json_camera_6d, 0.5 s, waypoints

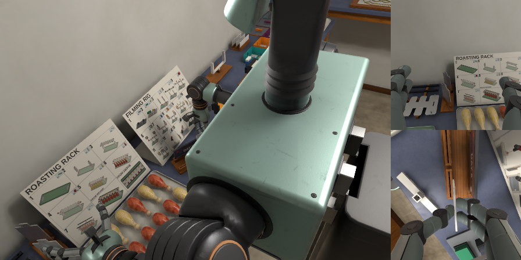R 33 8 1204, 9 71 70, -53 -56 63, 0, tips 0 -8 145, 12 6 146, -12 6 146. L -293 244 685, -78 -20 59, 60 -53 61, 126, tips 0 75 145, 12 -74 147, -12 -74 147. Base. Camera 1000, -11 -71 -69
{"right": {"position": [0.033, 0.008, 1.204], "rotation": [-0.842, 0.429, -0.329, -0.533, -0.560, 0.635], "gripper": 0.000, "thumb": [0.000, -0.008, 0.145], "index": [0.012, 0.006, 0.146], "middle": [-0.012, 0.006, 0.146]}, "left": {"position": [-0.293, 0.244, 0.685], "rotation": [-0.189, -0.825, -0.532, 0.597, -0.527, 0.605], "gripper": 0.126, "thumb": [0.000, 0.075, 0.145], "index": [0.012, -0.074, 0.147], "middle": [-0.012, -0.074, 0.147]}, "base": [0.000, 0.000, 0.000]}

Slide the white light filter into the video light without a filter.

{"right": {"position": [0.033, -0.192, 1.162], "rotation": [-0.753, 0.460, -0.470, -0.656, -0.579, 0.485], "gripper": 0.000, "thumb": [0.000, 0.006, 0.137], "index": [0.012, -0.006, 0.141], "middle": [-0.012, -0.006, 0.141]}, "left": {"position": [-0.293, 0.243, 0.685], "rotation": [-0.189, -0.826, -0.531, 0.597, -0.526, 0.606], "gripper": 0.126, "thumb": [0.000, 0.075, 0.145], "index": [0.012, -0.074, 0.147], "middle": [-0.012, -0.074, 0.147]}, "base": [0.000, 0.000, 0.000]}
